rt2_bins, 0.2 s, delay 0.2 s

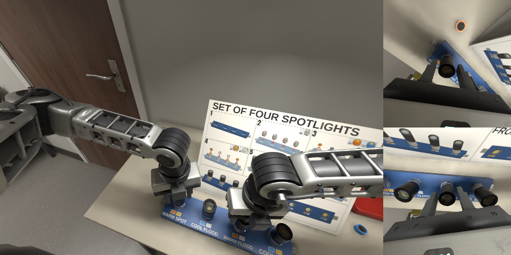R 286 -69 73, 0 0 -100, 25 -97 0, 48. L 296 110 73, 0 0 -100, 48 -88 0, 48. Base. Camera 120 23 508, 71 20 -67, 27 -96 0

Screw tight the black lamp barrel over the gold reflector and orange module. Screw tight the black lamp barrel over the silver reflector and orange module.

0 128 128 128 128 128 212 145 128 128 128 128 128 171 143 128 128 128
